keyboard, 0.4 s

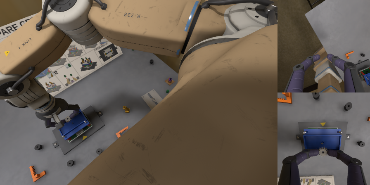R -286 521 173, 0 100 0, -80 0 -60, 20, tips 0 -20 131, 0 16 131. L -461 402 -223, 0 100 0, -22 0 97, 18, tips 0 18 146, 0 -17 146. Base. Head -54 60. Camera 618, 0 87 50, 100 0 0

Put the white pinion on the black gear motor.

R> d1 w2 x15 index 0 1 0
